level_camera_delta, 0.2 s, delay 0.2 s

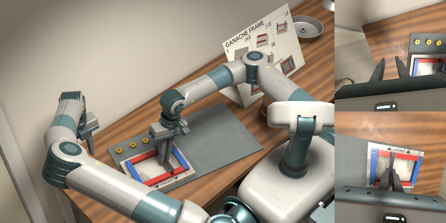R -58 1345 1097, -15 98 -12, -87 -19 -45, 11. L -334 1277 1063, 0 100 0, 81 0 59, 38. Base. Camera 1413, -2 71 70, 100 3 0

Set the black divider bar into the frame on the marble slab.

R499509500504502504489 L500500500 B500500500
